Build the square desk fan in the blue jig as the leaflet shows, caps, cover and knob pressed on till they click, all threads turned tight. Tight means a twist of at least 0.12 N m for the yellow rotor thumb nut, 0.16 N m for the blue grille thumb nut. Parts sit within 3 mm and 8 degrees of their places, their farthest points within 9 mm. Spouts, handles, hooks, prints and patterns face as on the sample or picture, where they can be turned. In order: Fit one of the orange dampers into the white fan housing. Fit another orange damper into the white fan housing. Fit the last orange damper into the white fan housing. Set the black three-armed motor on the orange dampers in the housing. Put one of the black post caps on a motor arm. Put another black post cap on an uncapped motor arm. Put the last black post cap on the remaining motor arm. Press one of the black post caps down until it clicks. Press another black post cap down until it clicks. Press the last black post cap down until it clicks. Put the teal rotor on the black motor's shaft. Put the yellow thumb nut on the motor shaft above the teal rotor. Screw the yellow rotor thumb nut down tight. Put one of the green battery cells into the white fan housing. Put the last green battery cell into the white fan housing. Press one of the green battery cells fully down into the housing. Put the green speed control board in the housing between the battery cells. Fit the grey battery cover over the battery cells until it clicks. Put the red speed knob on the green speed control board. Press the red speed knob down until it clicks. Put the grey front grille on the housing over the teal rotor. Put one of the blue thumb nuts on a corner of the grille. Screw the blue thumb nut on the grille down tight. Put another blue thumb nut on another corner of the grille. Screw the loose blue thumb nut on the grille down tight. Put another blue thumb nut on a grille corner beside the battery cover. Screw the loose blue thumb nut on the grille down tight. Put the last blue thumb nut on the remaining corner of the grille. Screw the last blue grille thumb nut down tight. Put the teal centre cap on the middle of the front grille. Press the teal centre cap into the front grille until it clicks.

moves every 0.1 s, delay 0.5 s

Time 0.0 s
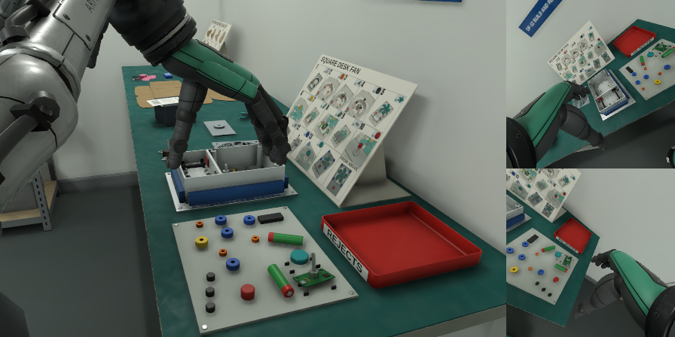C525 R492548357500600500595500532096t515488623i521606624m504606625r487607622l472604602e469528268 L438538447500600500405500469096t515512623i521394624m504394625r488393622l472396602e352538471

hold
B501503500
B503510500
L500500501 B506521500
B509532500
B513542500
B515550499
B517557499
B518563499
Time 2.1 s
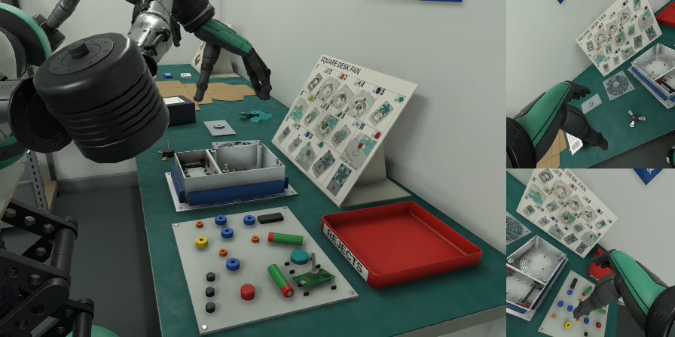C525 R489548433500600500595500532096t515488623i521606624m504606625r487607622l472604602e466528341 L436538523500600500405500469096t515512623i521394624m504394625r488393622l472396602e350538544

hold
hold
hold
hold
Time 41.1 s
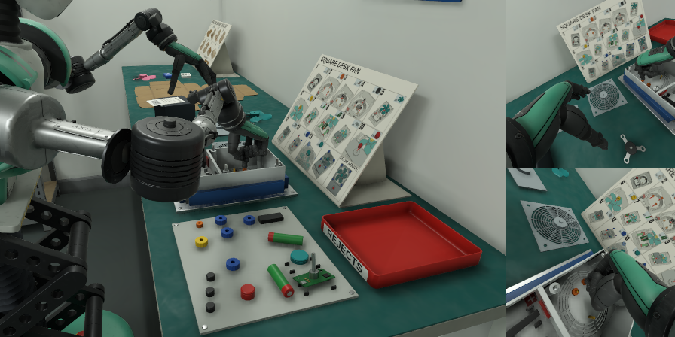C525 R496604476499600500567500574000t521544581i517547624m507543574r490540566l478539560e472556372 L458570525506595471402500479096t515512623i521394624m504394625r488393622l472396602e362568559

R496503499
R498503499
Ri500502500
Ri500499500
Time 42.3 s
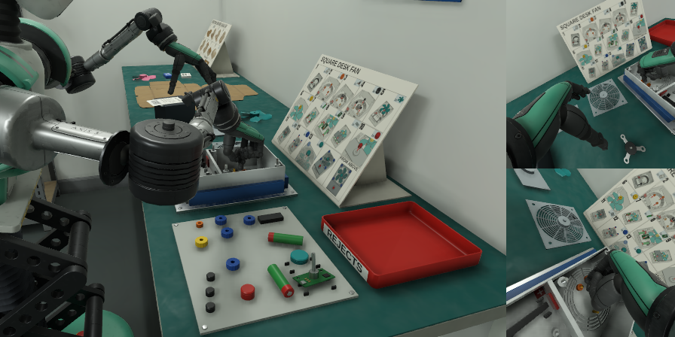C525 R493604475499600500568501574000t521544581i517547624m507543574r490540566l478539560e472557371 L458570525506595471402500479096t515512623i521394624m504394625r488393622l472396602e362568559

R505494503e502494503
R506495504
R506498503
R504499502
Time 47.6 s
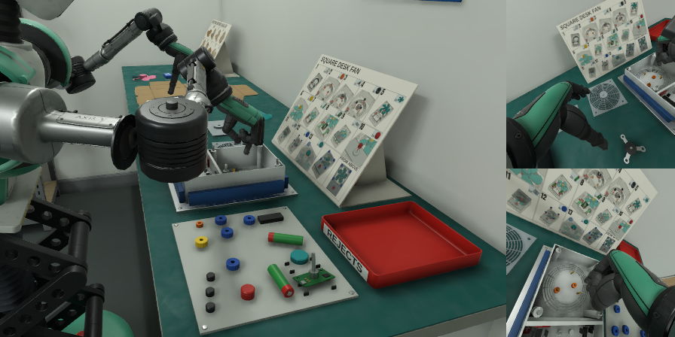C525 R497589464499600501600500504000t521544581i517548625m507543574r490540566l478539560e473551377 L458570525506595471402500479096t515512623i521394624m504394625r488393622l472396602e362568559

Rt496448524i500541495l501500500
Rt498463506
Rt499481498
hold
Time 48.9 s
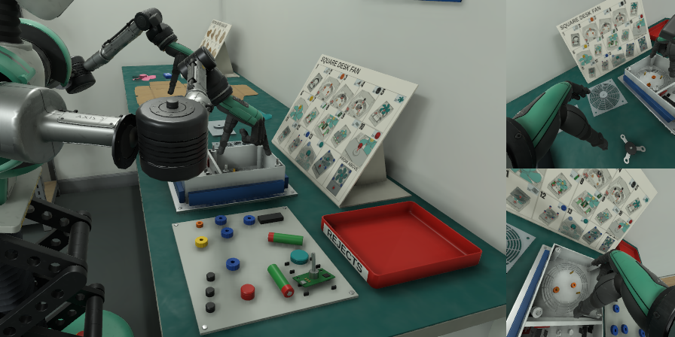C525 R497589464499600499600501503067t515489623i515598626m507543574r490540566l479539560e473551377 L458570525506595471402500479096t515512623i521394624m504394625r488393622l472396602e362568559

R500506500490503500500t500511484i501490491e497489518
Rt500510485i501490497
R500501500t501510489i501491499
Rt501510496
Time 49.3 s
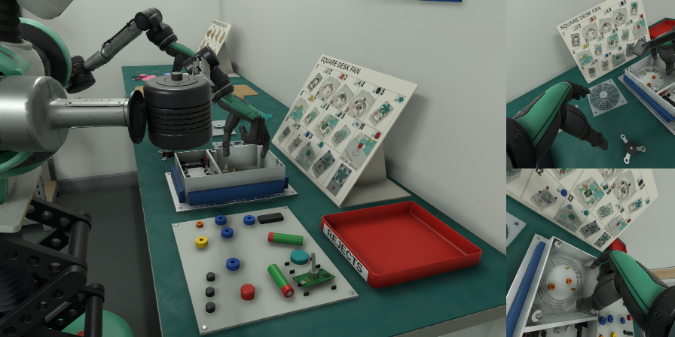C525 R497591463497596474600502495046t515503625i516585621m507543574r490540566l479539560e474545389 L458570525506595471402500479096t515512623i521394624m504394625r488393622l472396602e362568559

Rt501510499i500497500
Rt500503500i500498500
hold
Rt500501500
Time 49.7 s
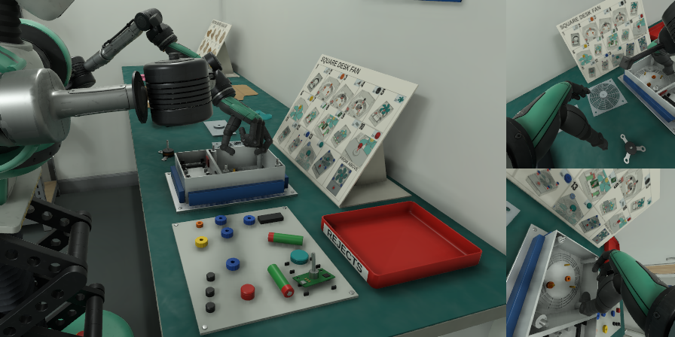C525 R497593462496593462600501491025t516517608i517570608m507543574r490540566l479539560e473540398 L458570525506595471402500479096t515512623i521394624m504394625r488393622l472396602e362568559

Rt501503500
Rt501503498i501496498m500500499l500500499
Rt500502500i500500499m499500500l500500499
Rt500501500i500501500l501500500
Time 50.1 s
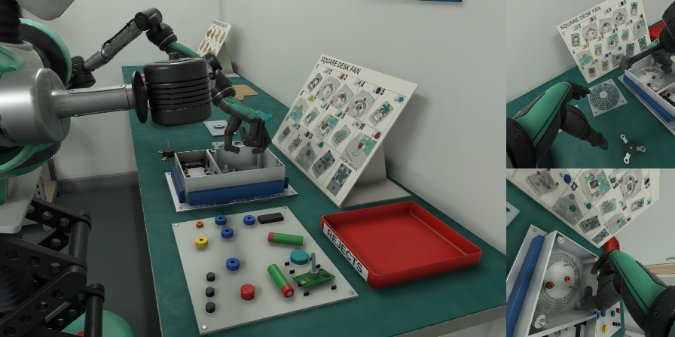C525 R497593463496593463600501491016t517524607i517567608m507543574r490540566l479539560e473540397 L458570525506595471402500479096t515512623i521394624m504394625r488393622l472396602e362568559

Rl500500501
R500501499
R500503499
R500506499e499495501
R500511500e499493502
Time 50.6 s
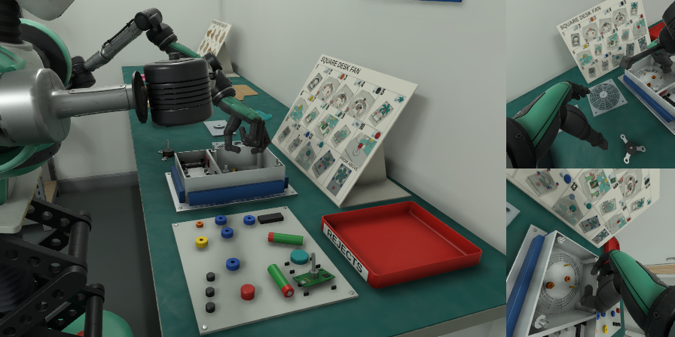C525 R497593463496593463600501491012t517527606i518564607m506543574r490540566l479539559e473540397 L458570525506595471402500479096t515512623i521394624m504394625r488393622l472396602e362568559

R500515500e498491504
R500521499e499496504
R500521500e499500504
R499523500
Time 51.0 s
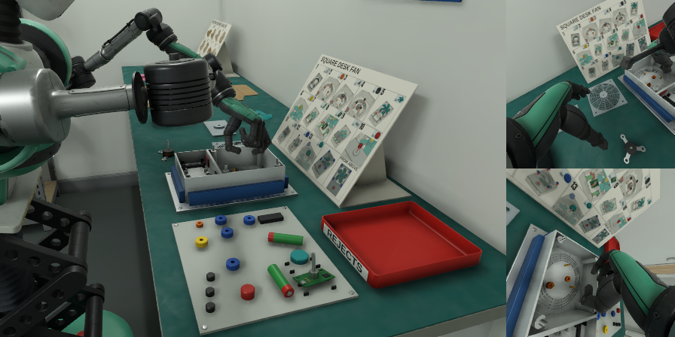C525 R497593462496593463600501491012t517527607i518567607m506543574r490540566l478539560e473540397 L458570525506595471402500479096t515512623i521394624m504394625r488393622l472396602e362568559

R500521500
R500519500
R500515500
R500510500
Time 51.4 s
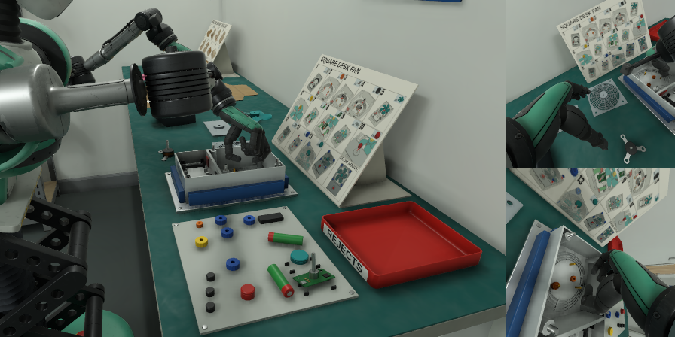C525 R497599462496593462600501491012t517527607i518567607m506543574r490540566l478539560e472537398 L458570525506595471402500479096t515512623i521394624m504394625r488393622l472396602e362567559

R500505499
hold
hold
R500500500
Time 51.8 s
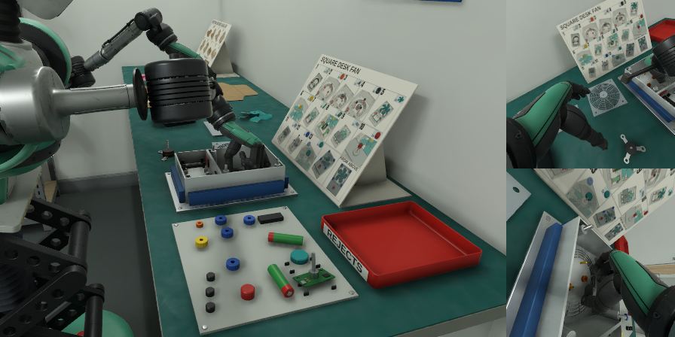C525 R497608462496593463600501491012t517527607i518567607m506543574r490540566l478539560e472541400 L458570525506595471402500479096t515512623i521394624m504394625r488393622l472396602e362568559

Rt500503500i500498501
Rt500505500i500496501
Ri500496501
Ri500495500
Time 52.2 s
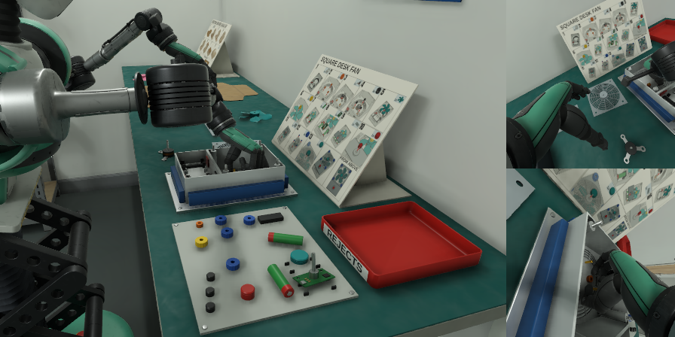C525 R497611462496593463600501491012t517527607i518566607m506543574r490540566l478539560e472542400 L458570525506595471402500479096t515512623i521394624m504394625r488393622l472396602e362568559

R499501500i501495500
Rt500501500i500495500
Rt500502500i500495500
Rt500503500i500495500
Rt500499499i500499499
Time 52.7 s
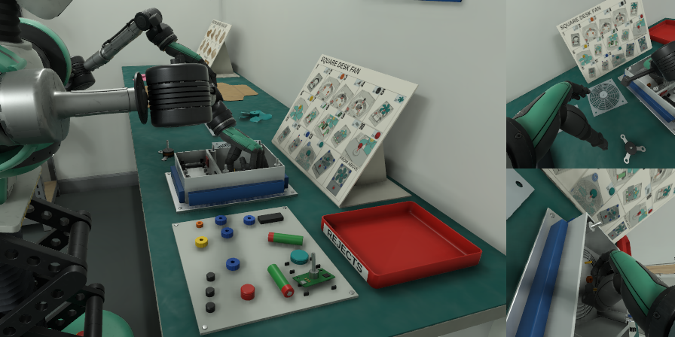C525 R497611462496593463600501491007t517531607i518564608m506543574r490540566l478539560e472542400 L458570525506595471402500479096t515512623i521394624m504394625r488393622l472396602e362568559

Rt501501499i501499499m501501498r500500498l501500498
Rt501501498i500499499m501500497r500500497l501500497
Rt501503499i500498500m500500497
Rt500502499m500500497r500500498l500500498
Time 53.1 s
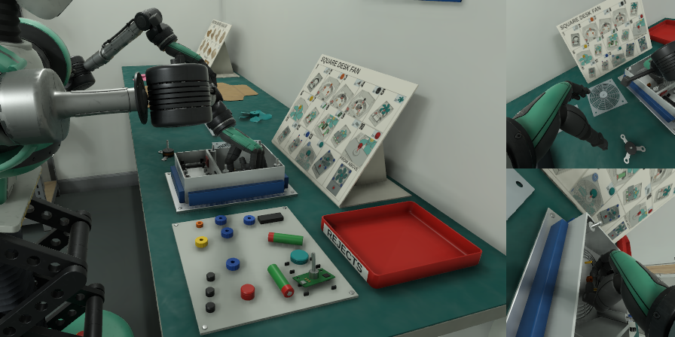C525 R497611462496593463600501491003t517533607i518559608m506543574r490540566l478539560e472542400 L458570525506595471402500479096t515512623i521394624m504394625r488393622l472396602e362568559

R500498500r500501498l500501498
R500496499m500500498
R500490499
R500484499
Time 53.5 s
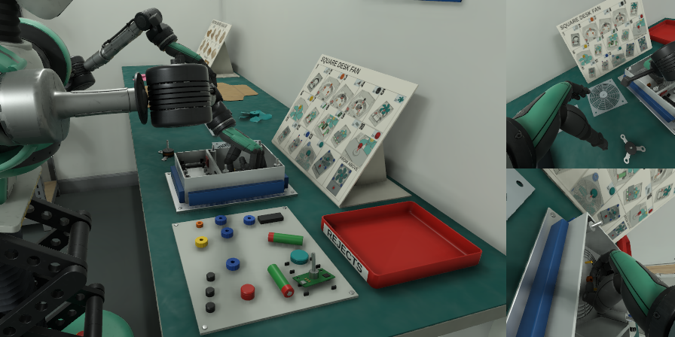C525 R497611462496593463600501491003t518533606i519558607m507544572r490540564l479539558e472542400 L458570525506595471402500479096t515512623i521394624m504394625r488393622l472396602e362568559

R499478499500498500500
R497475497499495500500e500484492
R495475494499490500500e501483484
R494480491500486500500e501484479
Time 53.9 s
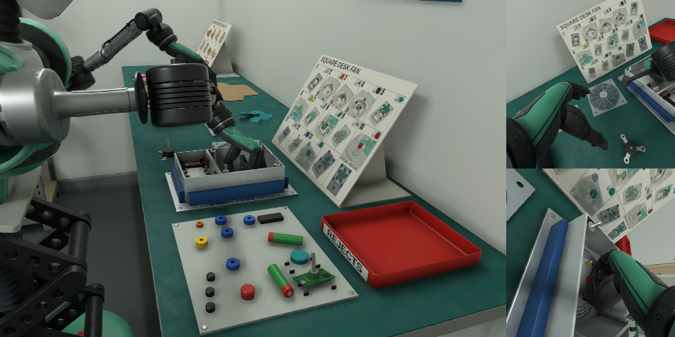C525 R497610462496593463600501491002t518534606i518558608m506543569r491541562l479540556e472542399 L458570525506595471402500479096t515512623i521394624m504394625r488393622l472396602e362568559

R494491490500485500500
R494502491500486500500
R496513494500491501500
R499516497500496501500
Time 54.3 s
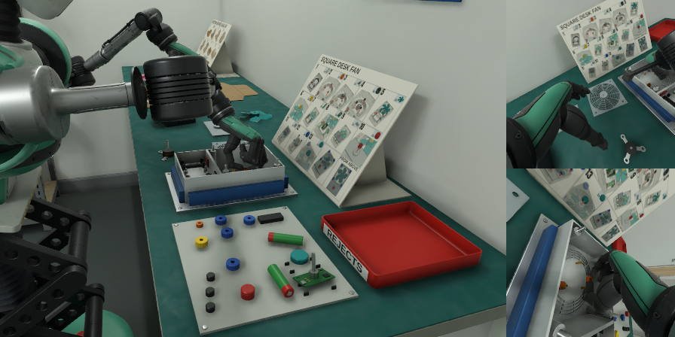C525 R497602462497593462600501494002t518534606i518558608m506543569r491541561l479540556e472538398 L458570525506595471402500479096t515512623i521394624m504394625r488393622l472396602e362568559

R500515499
R499511500
Rt500501500i501497498r499501499l500500499
R500501500
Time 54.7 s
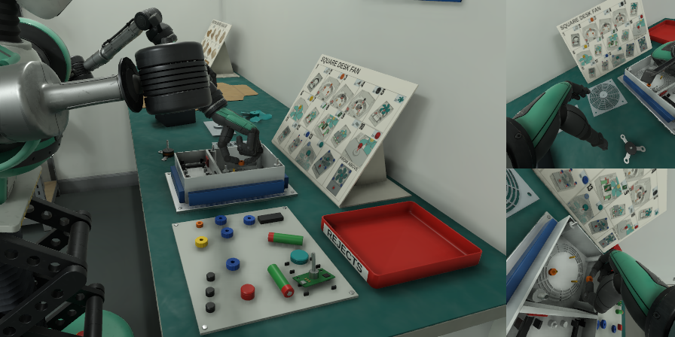C525 R494598458505592462599500514002t518534606i518558608m506543569r491541561l479540556e473534389 L458570525506595471402500479096t515512623i521394624m504394625r488393622l472396602e362568559

hold
hold
hold
R500500500
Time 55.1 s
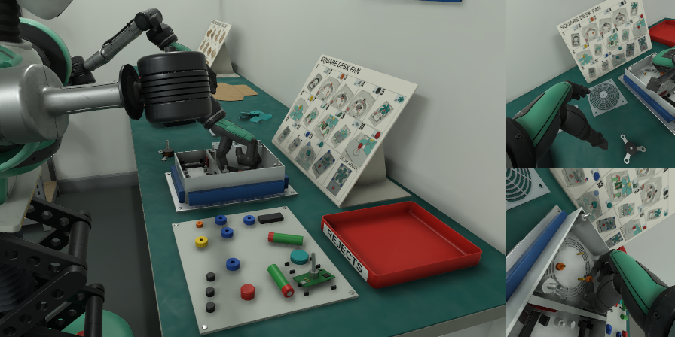C525 R494604457505592462598502517002t518534606i518558608m506543569r491541561l479540556e473536388 L458570525506595471402500479096t515512623i521394624m504394625r488393622l472396602e362568559

R501501499
R501503499
R501505499
R500506499500499499500
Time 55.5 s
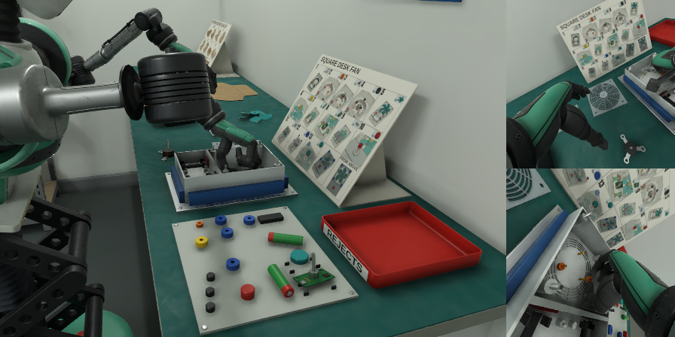C525 R494604457505592462599501517002t518533607i519558607m506543569r490542561l478540555e473537388 L458570525506595471402500479096t515512623i521394624m504394625r488393622l472396602e362568559

R500506500
R500504500500500500500
R500503500
hold
hold
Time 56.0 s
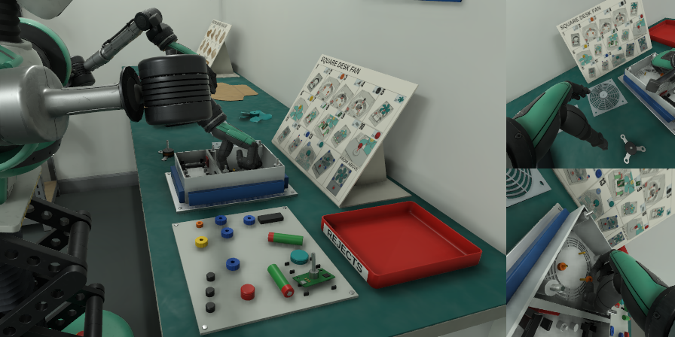C525 R495606457505592462598501517002t518533607i519558607m506543569r490542561l478540555e473537388 L458570525506595471402500479096t515512623i521394624m504394625r488393622l472396602e362568559

hold
Rt500501500i500499500
Rt499500500i500499500
Rt500499500i500501500
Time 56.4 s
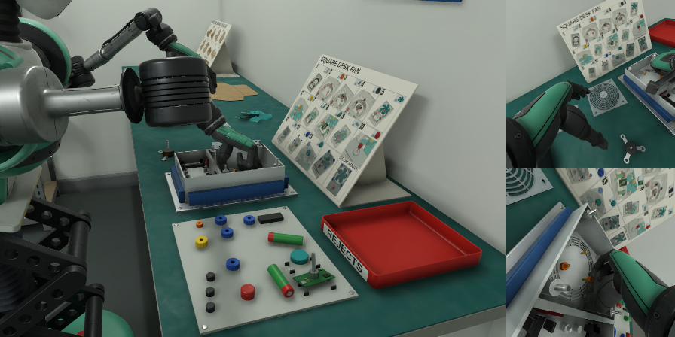C525 R495607457506592462598501518002t517533606i519558607m506543569r490542561l478540555e473538388 L458570525506595471402500479096t515512623i521394624m504394625r488393622l472396602e362568559

Rt500498500i500502500
Rt501497500i500502500
hold
R500498500t500499500i499502500m500500501r500500501l500500501
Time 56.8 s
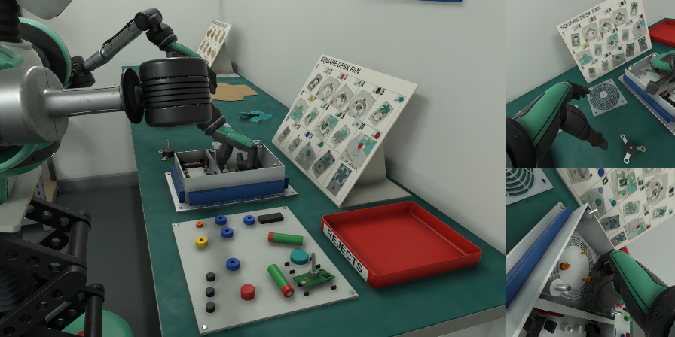C525 R495607457506592462598501518002t517533606i519558607m506543569r490542561l478540555e473538388 L458570525506595471402500479096t515512623i521394624m504394625r488393622l472396602e362568559

R499495500t500501500m500500503r500500502l500499502
R499492500i499502501m500500504l501499503
R499491500m500500502r500500502
R499493500m500500502r500500502
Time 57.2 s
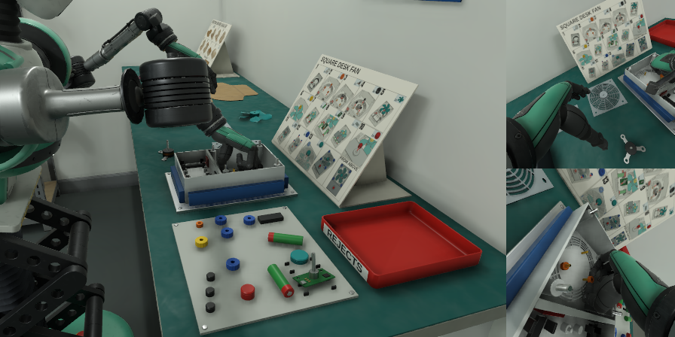C525 R495608457506592462598501518006t517531606i519560607m506543569r490542561l478540555e473538388 L458570525506595471402500479096t515512623i521394624m504394625r488393622l472396602e362568559

Rm500500502r500500502l500500502
hold
Rr500499501
Rr500499501
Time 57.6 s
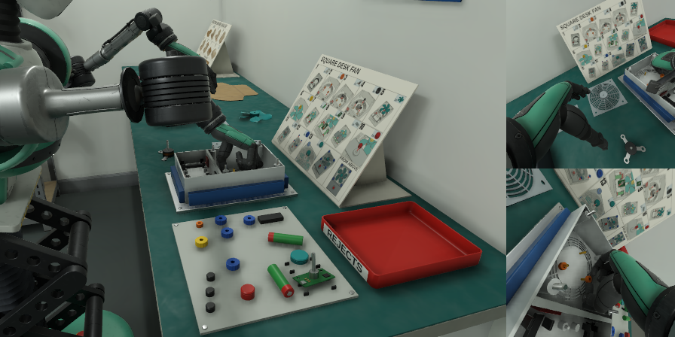C525 R494606457506592462598501518006t517531606i518562608m506543572r490541562l479539557e473538388 L458570525506595471402500479096t515512623i521394624m504394625r488393622l472396602e362568559

Rt500505500i501495500r500499501
Rt501504498i501496498
Rt500501500i500498500
Rt500499499i500498499
Rt500505498i501493497m500501498r500500498l500500498
Rt500502501i500498501m500501501r500500501l501500500
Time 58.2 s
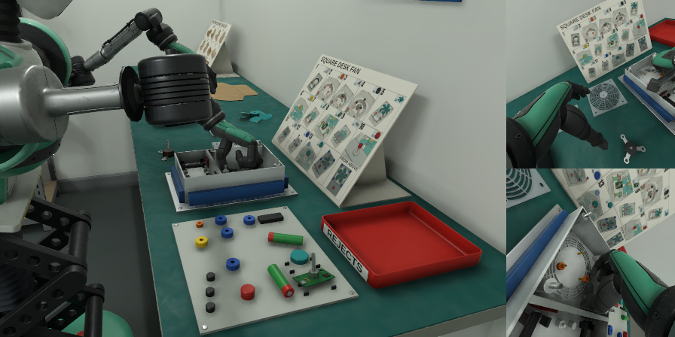C525 R494604457506592462598501518006t517532606i518562608m506543574r490541565l478539559e473537388 L458570525506595471402500479096t515512623i521394624m504394625r488393622l472396602e362568559

Rt500503499i500497499m500501500r500500499l501500500
Rt500498502i500503502m500500502r500500501
R500501500t500499501i500502501m500500501
R500503500e500498501
R500506500
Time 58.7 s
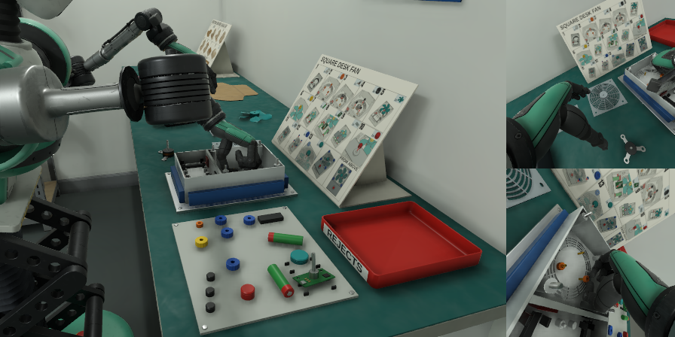C525 R494605457506592462598501518000t518537605i519555606m506544573r490540565l478539559e473537388 L458570525506595471402500479096t515512623i521394624m504394625r488393622l472396602e362568559

R500510500
R499513499
R499516499i499500501
R499518498t500502499i499501502
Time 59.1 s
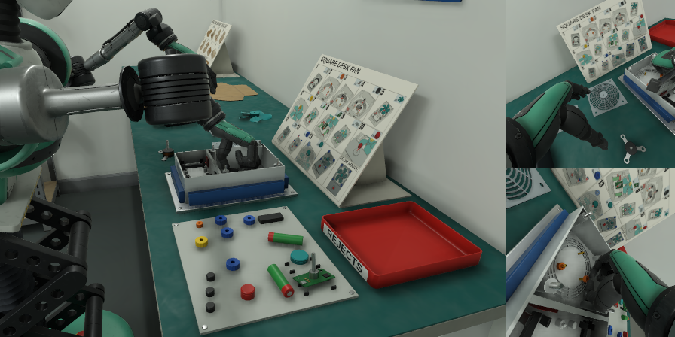C525 R494605457506592462598501518000t518536606i519557608m507544574r490540566l479539559e473537388 L458570525506595471402500479096t515512623i521394624m504394625r488393622l472396602e362568559

R499519498t501508496i500497501m500500498r500500499l500500499
R498518499t502514493i501493500m500500497r500500497l500500497
Rt503517491i501490499m500500497
Rt503516492i501490500m500500497r500500497
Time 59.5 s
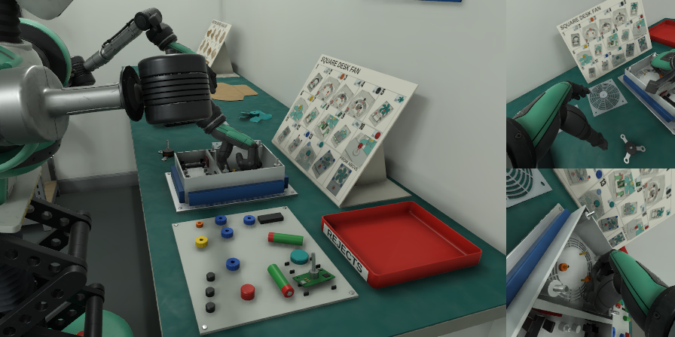C525 R495607457507593463598500517001t517535607i519557605m507544575r490540566l479539559e473538389 L458570525506595471402500479096t515512623i521394624m504394625r488393622l472396602e362568559

Rm500500497r500500497l501501498
Rm500500497l501501498
R497515499t502508497i501495500m500500499r500500499l500500499
R497513500t501500500i500499500m500500502r500500502l500499501
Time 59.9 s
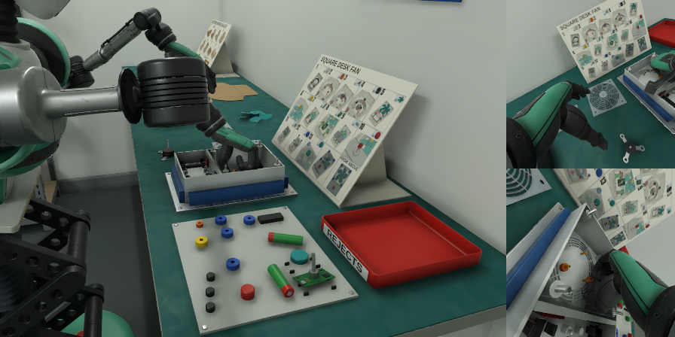C525 R495608457507593464599499517000t516535605i520556601m507544573r490540564l479539558e474539388 L458570525506595471402500479096t515512623i521394624m504394625r488393622l472396602e362568559

R498507500t500499500i500500501r500500502
R498500500t500498500i500501501
R499493499t500497500i499502502
R499490499t501497500i499503502
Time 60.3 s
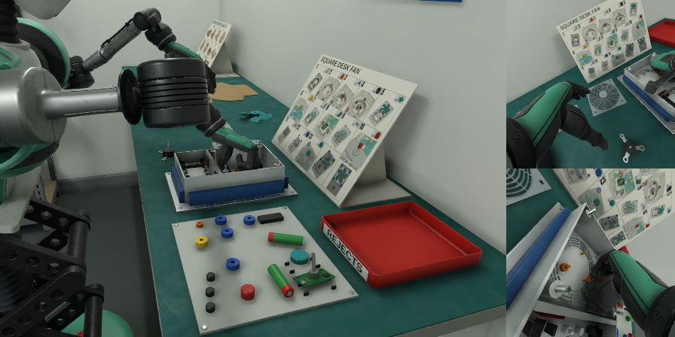C525 R495608457507593464599499517000t516536605i520556601m507544569r490540561l479540555e474539388 L458570525506595471402500479096t515512623i521394624m504394625r488393622l472396602e362568559

R500491499t500496500i499503502r500500501l500500501
Rt501496501i499504504m500500502r500500502l500500502
R500499500i499505505
Rt502498501i499504504r500500502l500500502
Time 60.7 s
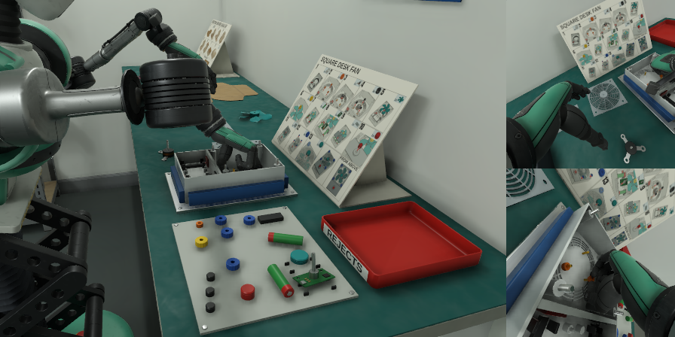C525 R494608457506593463598501518002t515534604i520557600m507544571r490540562l479539556e474538388 L458570526506595471402500479096t515512623i521394624m504394625r488393622l472396602e362568559

Rt501499501m499500502r500500502
R499500501500502500500t501500501e499496505
R499500502500506500500t501504499i500497499m500499500r500501500e499498509
R499499505500511500500t501502500i500499501m500499500r500500501l501500501
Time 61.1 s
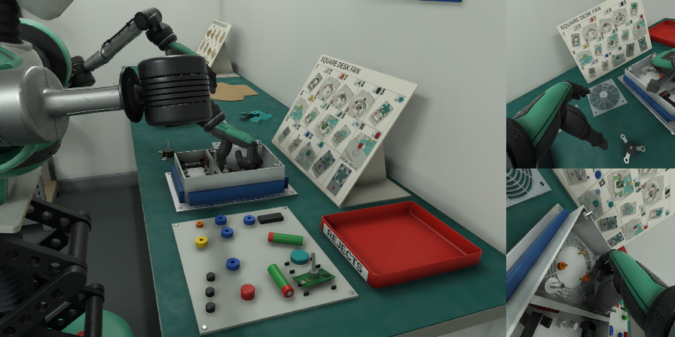C525 R494605457506592462598501518008t516530605i519561604m507544572r490540564l479539557e473537388 L458570525506595471402500479096t515512623i521394624m504394625r488393622l472396602e362568559

R499499507500516500500t500503499i500498500r499500500l501500500
R499498508500518500500t501508497i501493497m500500498r500500497l500501498
R499499508500518500500t500501500i500499500m500501500r500501500l500501500
R499499506500514500500t501505498i501495498m500501498r500500499l500500499
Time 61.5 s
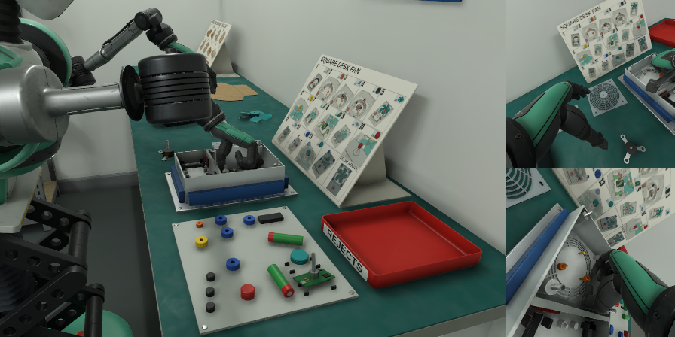C525 R494605457505592462599501516010t517529606i518564607m506544574r490540566l478539559e473537388 L458570525506595471402500479096t515512623i521394624m504394625r488393622l472396602e362568559

R499500503500508500500t499496502i499504502m500500502r500500502l500500501
R500499501500504500500
Ri499504502m500500502l500500501
Rt500498501
